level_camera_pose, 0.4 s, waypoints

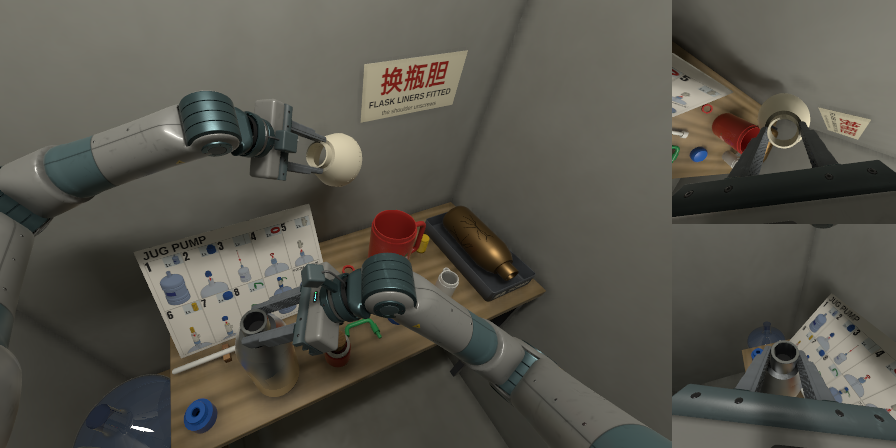R -141 482 226, -82 57 4, 6 1 100, 48. L -40 332 541, 52 57 63, 11 -78 61, 56. Base. Camera 765, 0 71 70, 100 0 0
R465621306418557504506501600048 L490583385552557563511422561056 B500500500

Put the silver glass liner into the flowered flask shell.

R481588322421556525530500595037 L490583385552557564511422561047
